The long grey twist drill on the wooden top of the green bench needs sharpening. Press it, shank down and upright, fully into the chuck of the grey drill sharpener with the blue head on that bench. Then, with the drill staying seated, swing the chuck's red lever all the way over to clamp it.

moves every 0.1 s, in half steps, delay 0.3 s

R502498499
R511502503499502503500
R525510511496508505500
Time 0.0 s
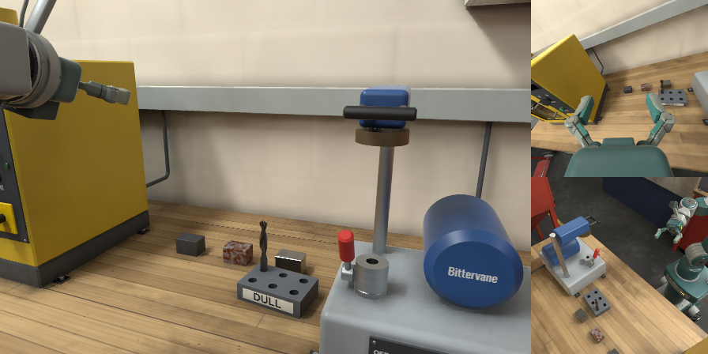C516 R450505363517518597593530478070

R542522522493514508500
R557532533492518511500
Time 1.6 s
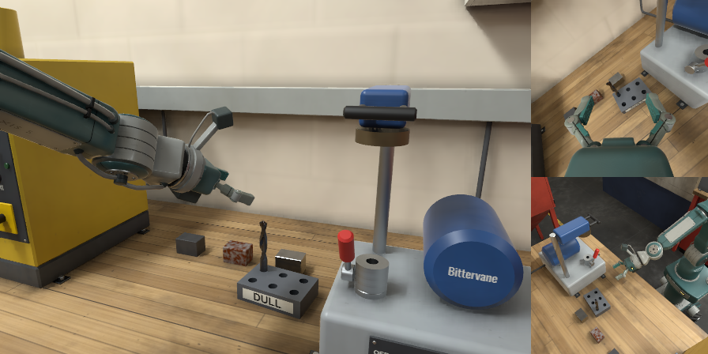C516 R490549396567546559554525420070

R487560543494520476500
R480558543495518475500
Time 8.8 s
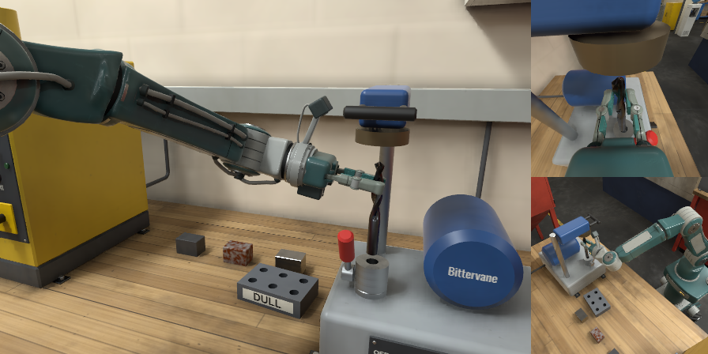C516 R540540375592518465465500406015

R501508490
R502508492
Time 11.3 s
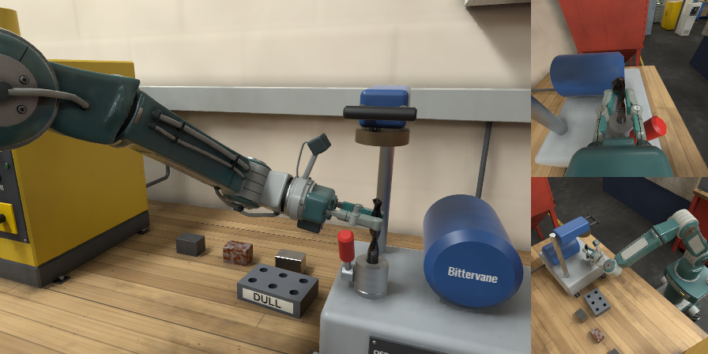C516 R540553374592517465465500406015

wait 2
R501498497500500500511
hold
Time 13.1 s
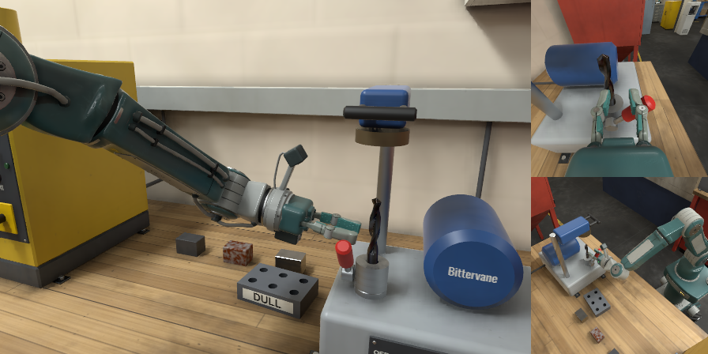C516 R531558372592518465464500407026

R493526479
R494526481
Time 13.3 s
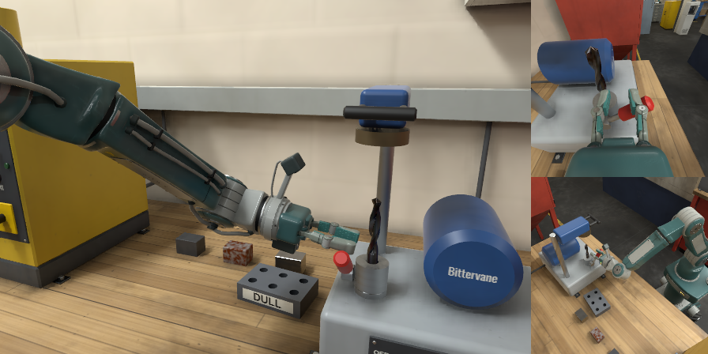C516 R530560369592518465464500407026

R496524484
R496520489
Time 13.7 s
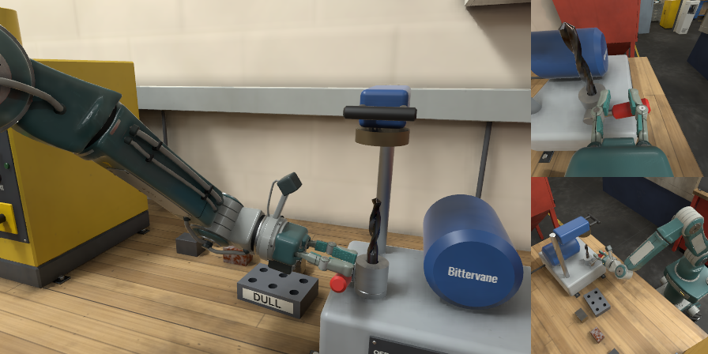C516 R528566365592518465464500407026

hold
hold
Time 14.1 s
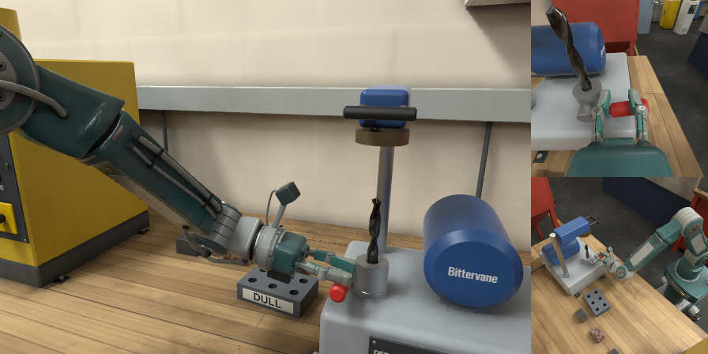C516 R528568364592517465464500407026

R469456506506500510500
R453450510508500518540
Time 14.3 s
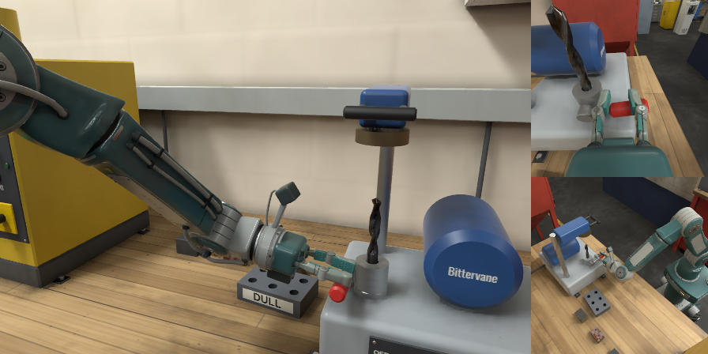C516 R528568364592517465464500407026

R441450512509500525540
R433452514511500528540
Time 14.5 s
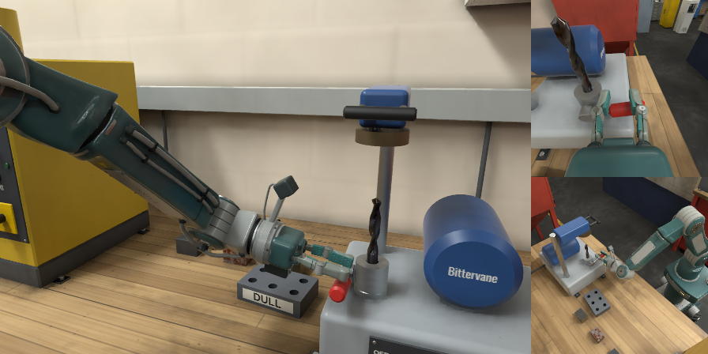C516 R526565364591519465464500407026

R435458515511500528528
R445464512509500525500
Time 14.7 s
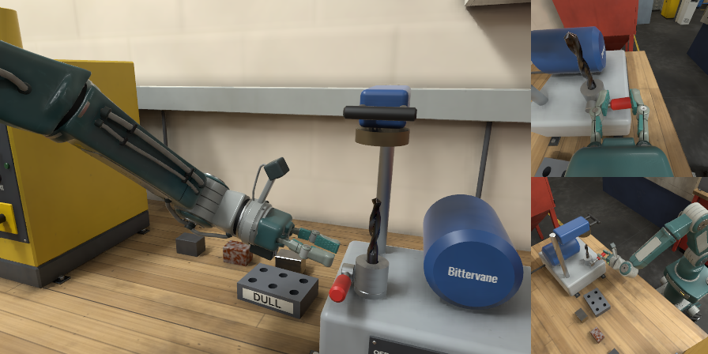C516 R520560366590528465464500407034

R459470509508500518500
R472480504505500513500
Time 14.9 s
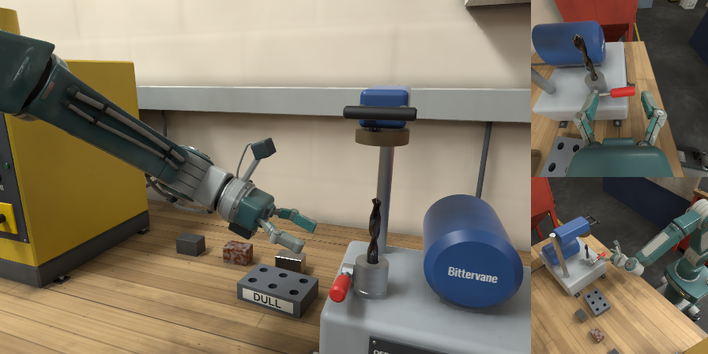C516 R513555368586539467464500407066

R487488501
hold
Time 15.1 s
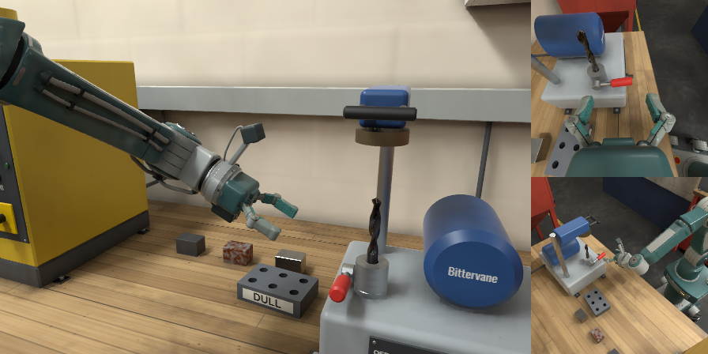C516 R507552369583547469464500407070

hold
hold
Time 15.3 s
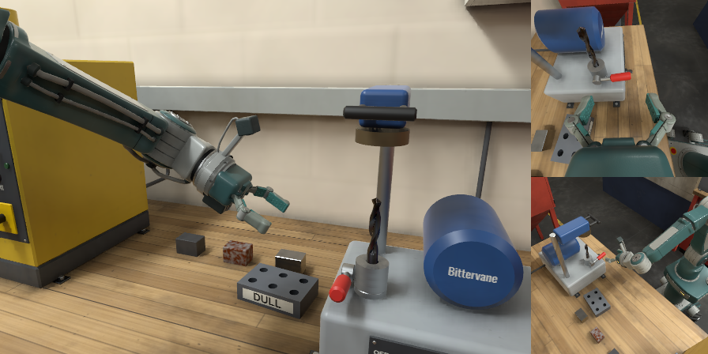C516 R505550370581550469465500406070

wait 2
R502498495
hold
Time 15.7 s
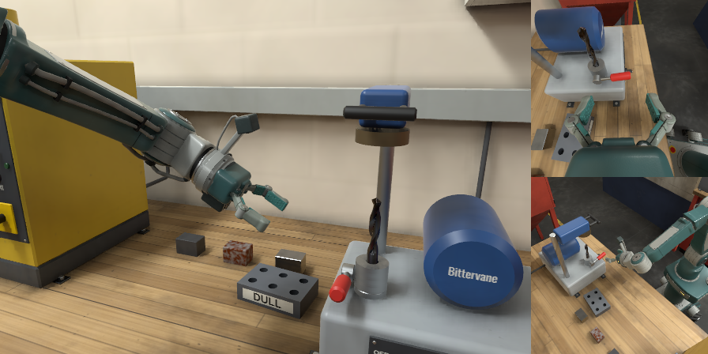C516 R505550370581551469464500407070

R501496497
hold
hold
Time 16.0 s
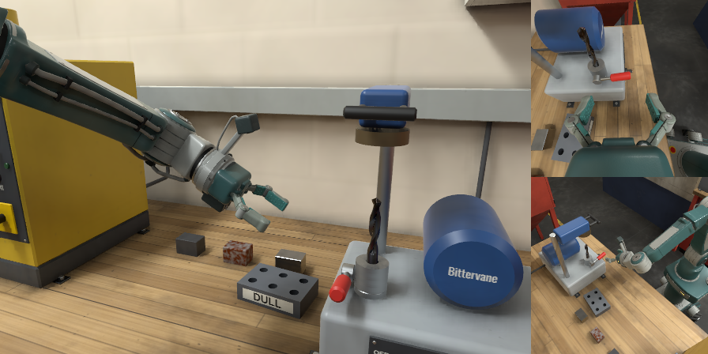C516 R505550370581550469464500407070

hold
hold
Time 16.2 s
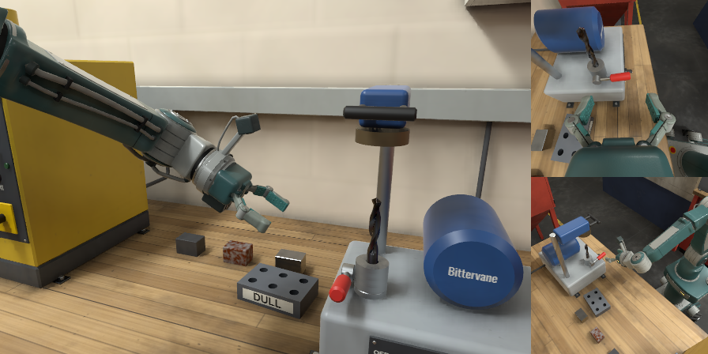C516 R505550370581550469464500407070

hold
hold
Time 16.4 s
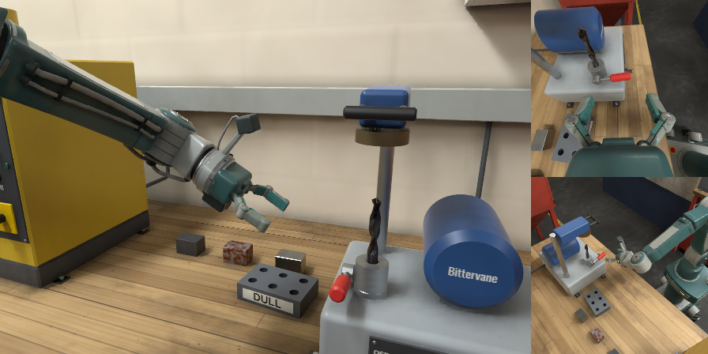C516 R505550370581550469464500407070

hold
hold
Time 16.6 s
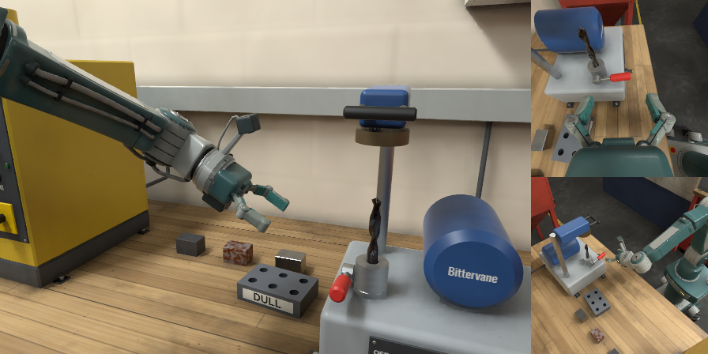C516 R505550370581550469464500407070

hold
hold
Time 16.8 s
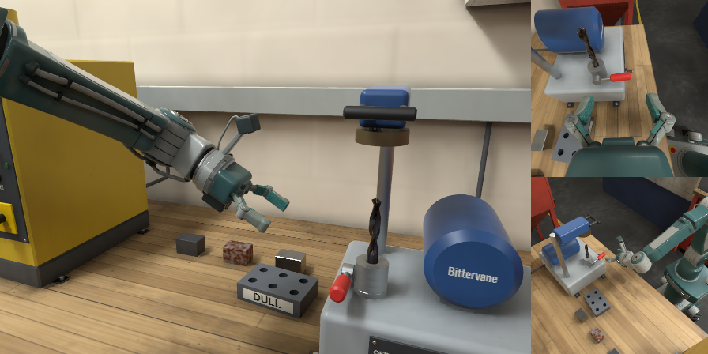C516 R505550370581550469464500407070

done
